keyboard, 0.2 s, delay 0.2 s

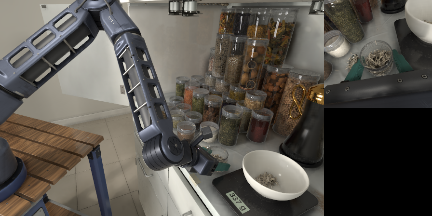R 170 427 472, 75 50 43, 50 -1 -87, 67. Camera 453, 0 46 89, 100 0 0

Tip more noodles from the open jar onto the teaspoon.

> z12
